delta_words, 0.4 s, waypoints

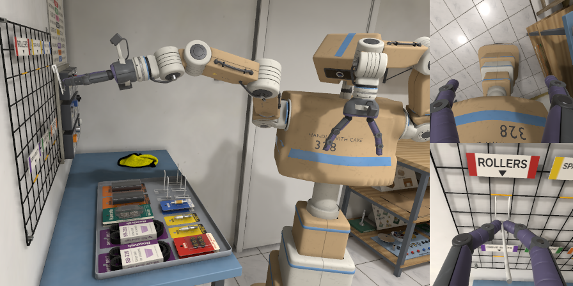R -328 75 685, -91 22 -34, -35 0 94, 0, tips 0 -7 146, 0 9 147. L 418 227 815, 0 100 0, -100 0 9, 126, tips 0 75 146, 0 -74 147. Base. Camera 566, 2 28 96, 100 -7 0

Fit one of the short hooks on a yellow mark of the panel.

R left 37 up 2 near 14 tipnear 1 tipleft 1 open 1t500503499i500494498 L right 0 tipaway 0
